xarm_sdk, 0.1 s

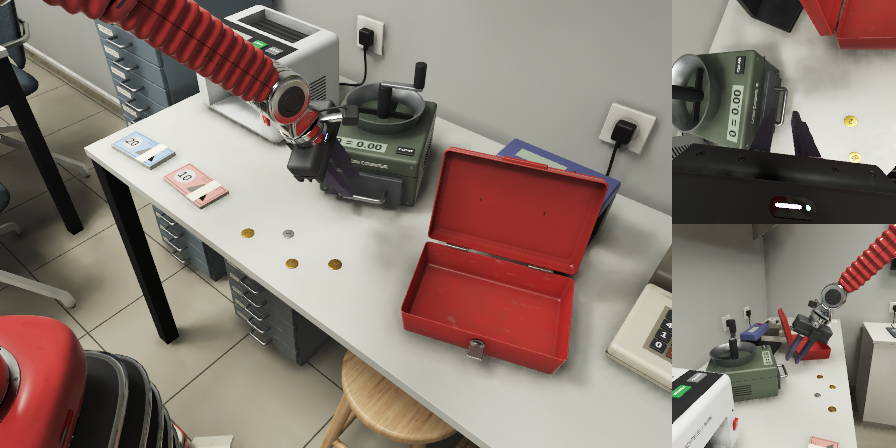R 415 -548 853, 30 -41 -86, -85 31 -44, 28. Camera -362 -480 1479, 73 -4 -68, -6 -100 0
arm.set_servo_cartesian([415.1, -547.7, 853.4, -153.0, -15.0, -117.4])
arm.set_gripper_position(187)

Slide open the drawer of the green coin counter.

arm.set_servo_cartesian([416.9, -551.8, 843.4, -153.1, -15.0, -117.4])
